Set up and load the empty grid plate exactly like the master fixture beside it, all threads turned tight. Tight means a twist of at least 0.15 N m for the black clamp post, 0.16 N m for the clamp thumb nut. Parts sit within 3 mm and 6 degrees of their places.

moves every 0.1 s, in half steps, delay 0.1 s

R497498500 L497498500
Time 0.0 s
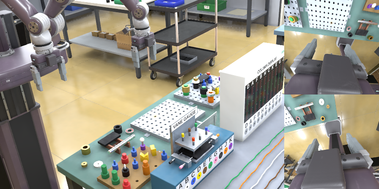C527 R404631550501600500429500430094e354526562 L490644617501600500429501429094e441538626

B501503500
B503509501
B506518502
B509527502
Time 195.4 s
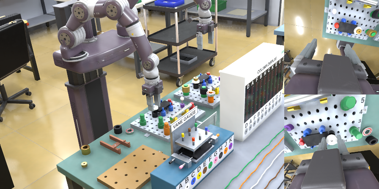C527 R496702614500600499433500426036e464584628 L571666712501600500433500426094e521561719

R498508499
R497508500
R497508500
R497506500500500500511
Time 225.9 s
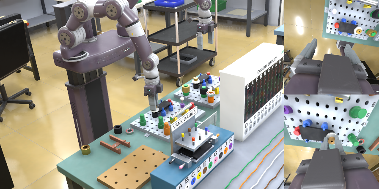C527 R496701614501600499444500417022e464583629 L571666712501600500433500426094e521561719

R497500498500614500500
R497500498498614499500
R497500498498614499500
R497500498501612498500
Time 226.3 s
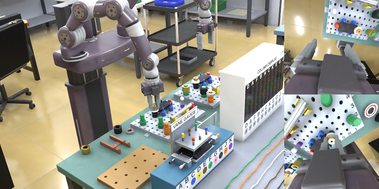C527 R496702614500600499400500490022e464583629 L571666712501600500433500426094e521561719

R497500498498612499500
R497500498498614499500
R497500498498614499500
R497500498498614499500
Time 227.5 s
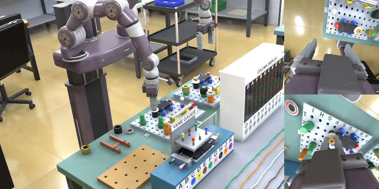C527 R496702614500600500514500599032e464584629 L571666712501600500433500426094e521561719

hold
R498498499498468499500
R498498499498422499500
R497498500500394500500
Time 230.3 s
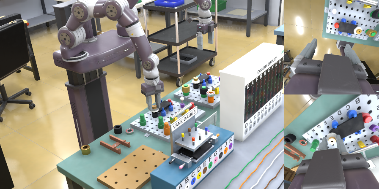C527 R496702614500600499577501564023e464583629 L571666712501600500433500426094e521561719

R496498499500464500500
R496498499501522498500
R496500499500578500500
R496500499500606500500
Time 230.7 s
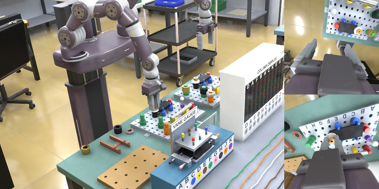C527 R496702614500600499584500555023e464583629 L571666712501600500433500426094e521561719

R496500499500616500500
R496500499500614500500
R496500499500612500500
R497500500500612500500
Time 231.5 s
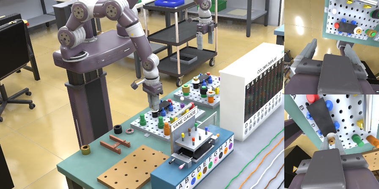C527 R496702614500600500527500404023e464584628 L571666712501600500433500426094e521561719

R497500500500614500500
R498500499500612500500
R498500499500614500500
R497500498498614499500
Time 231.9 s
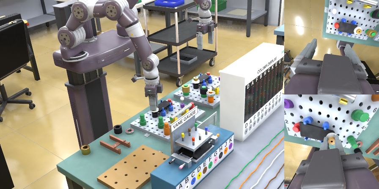C527 R496702614501600500453500412023e464584628 L571666712501600500433500426094e521561719

R497500498498612499500
R497500498500614500500
R497500498500614500500
R497500498500614500500
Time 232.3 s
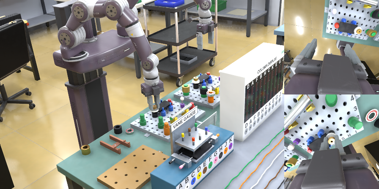C527 R496702614501600500402501479023e464583628 L571666712501600500433500426094e521561719

R497500498500614500500
R497500498500614500500
R497500498500614500500
R497500498500612500500
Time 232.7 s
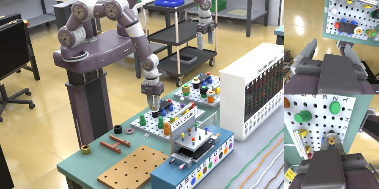C527 R496702614501600500422501563023e464584628 L571666712501600500433500426094e521561719

R497500498500612500500
R496500499500614500500
R496500499500614500500
R496500499500582500500
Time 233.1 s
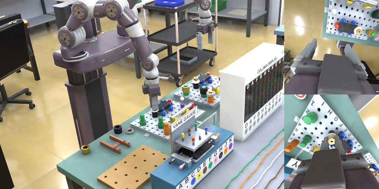C527 R496702614501600499498501600023e464584629 L571666712501600500433500426094e521561719

R496500499500536500500
hold
hold
R496500499500498500510
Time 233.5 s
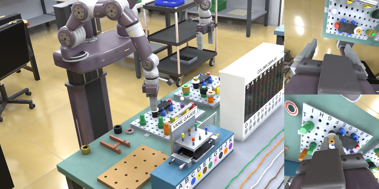C527 R496702614501600499514501599023e464584629 L571666712501600500433500426094e521561719

hold
R497498498500488500500
R497498500500448500500
R499498502500408500500
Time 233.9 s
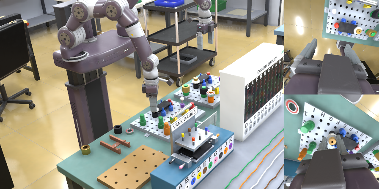C527 R496702614501600499496501600033e464584629 L571666712501600500433500426094e521561719

R497498500500392500500
R498498499500390500500
R498498499500388500500
R497500500500390500500
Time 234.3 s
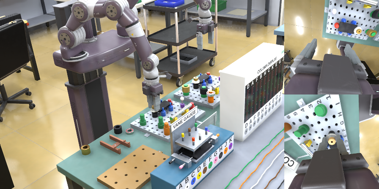C527 R496702614501600499422501563033e464584629 L571666712501600500433500426094e521561719

R497500500500390500500
R497498500500390500500
R497498500500388500500
R497498500500390500500
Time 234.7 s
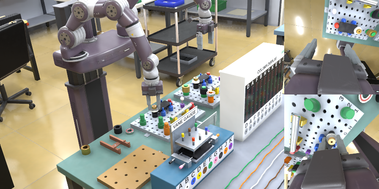C527 R496702614501600499401501483033e464584629 L571666712501600500433500426094e521561719

R497498500500390500500
R498498499500390500500
R498498499500390500500
R496498499500390500500
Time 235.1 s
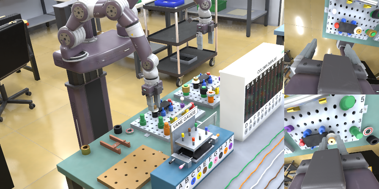C527 R496702614501600499448500415033e464583628 L571666712501600500433500426094e521561719

R496498499500390500500
R497500500500388500500
R497500500500388500500
R497498500500388500500
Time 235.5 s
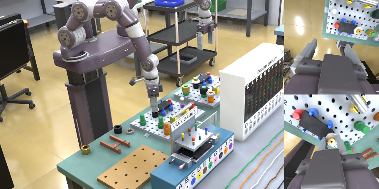C527 R496702614501600500530500405033e464584628 L571666712501600500433500426094e521561719

R497498500500390500500
R498498499500390500500
R497498500500388500500
R497498500498400499487
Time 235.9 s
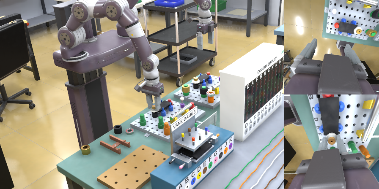C527 R496702614500600500592500461033e464584628 L571666712501600500433500426094e521561719

R496498499498442499500
R496500499500482500500
hold
R496500499500502500496
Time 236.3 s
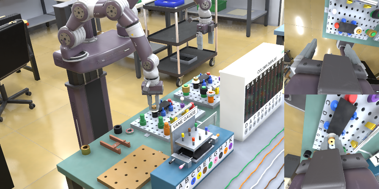C527 R496702614501600500599499486023e464584628 L571666712501600500433500426094e521561719

hold
hold
R496500499500532500500
R496500499500564500500
R496500499500574500500
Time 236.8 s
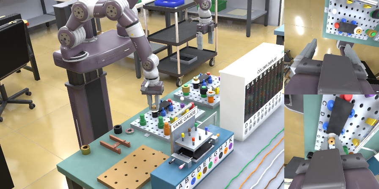C527 R496702614501600500593499463022e464584628 L571666712501600500433500426094e521561719

R496498499500574500500
R496498499500574500500
R496498499500574500500
R496498499500574500500
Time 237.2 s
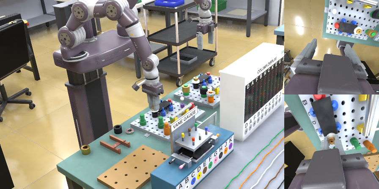C527 R496702614501600500558499419022e464584628 L571666712501600500433500426094e521561719

R497498500500574500500
R497498500500574500500
R496498499500574500500
R496498499502574501500
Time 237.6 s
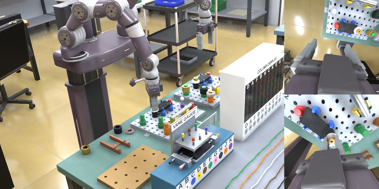C527 R496702614501600500505500400022e464584628 L571666712501600500433500426094e521561719

R496498499502574501500
R496498499500572500500
R496498499500574500500
R496498499500574500500
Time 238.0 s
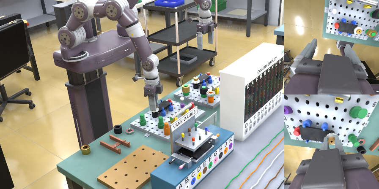C527 R496702614501600500450500413022e464584628 L571666712501600500433500426094e521561719

R496498499500572500500
R496498499500572500500
R496498499500574500500
R497498498502574501500
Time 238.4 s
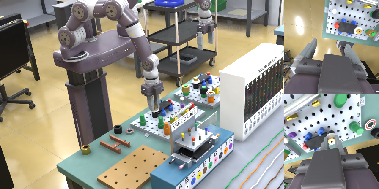C527 R496702614501600500412501453023e464584628 L571666712501600500433500426094e521561719

R497498500500494500500
hold
hold
hold
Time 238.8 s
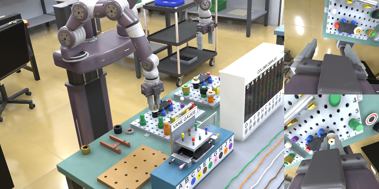C527 R496702614501600500413501451022e464584628 L571666712501600500433500426094e521561719

hold
R496498499500518500490
R496498499500538500500
R496498499498546499500
R496498499500546500500
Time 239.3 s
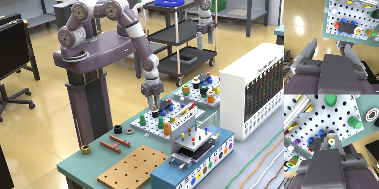C527 R496702614501600500405501468022e464584628 L571666712501600500433500426094e521561719

R496498499500528500500
hold
R496498499500504500500
hold
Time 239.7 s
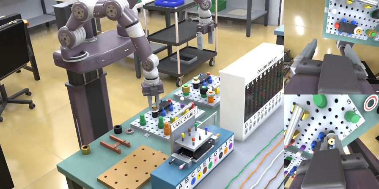C527 R496702614501600500401501483022e464584628 L571666712501600500433500426094e521561719

hold
R496498499500502500511
hold
hold
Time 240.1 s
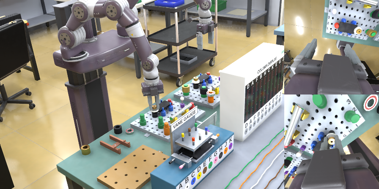C527 R496702614501600500401501484033e464584628 L571666712501600500433500426094e521561719

R498498499
hold
hold
hold
R497482500
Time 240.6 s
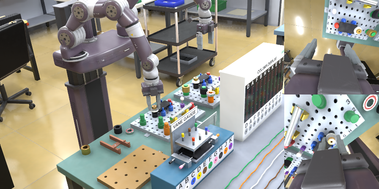C527 R496702614501600500401501485033e464584628 L571666712501600500433500426094e521561719

R492468497
R471466482500494500500
R447472464500488500521
R432484451500482500500
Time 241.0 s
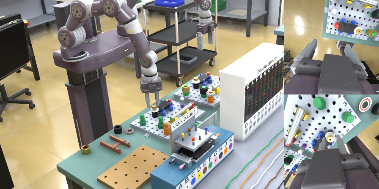C527 R492696611501600500402501482034e459577626 L571666712501600500433500426094e521561719

R421496441500480500500
R415500439500480500500
R414498438499478502500
R414500441499478502500
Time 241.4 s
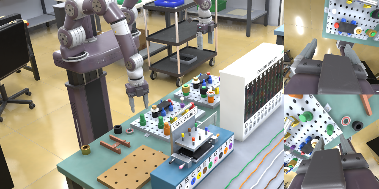C527 R475695599502600500406501467054e448575617 L571666712501600500433500426094e521561719

R415500439499480502500
R415500439499480502500
R417500441499478502500
R415498439499478502500
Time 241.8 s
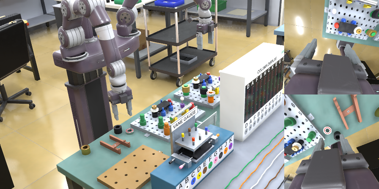C527 R456695585501600500412501452054e437574608 L571666712501600500433500426094e521561719

R415500439499480502500
R414502438499480502500
R415506439499478502500
R415514439497478500500
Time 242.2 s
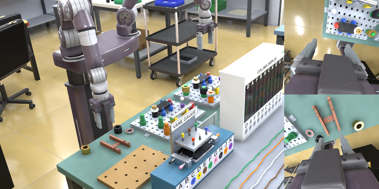C527 R438695572501600500421501439054e425576599 L571666712501600500433500426094e521561719

R420522443497480500500
R434534451499482502500
R450544464499484502500
R471542479
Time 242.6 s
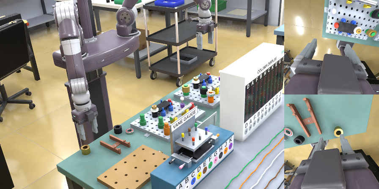C527 R423702560501600500431501428054e415584592 L571665712501600500433500426094e521561719

R489532492
R496516499
hold
hold
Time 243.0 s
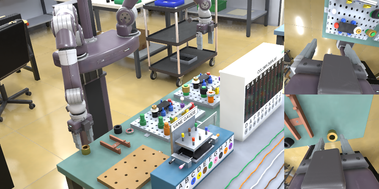C527 R420707558501600500433500426054e415588590 L571665712501600500433500426094e521561719

R499500502
R499502502
R498516499
R498530499
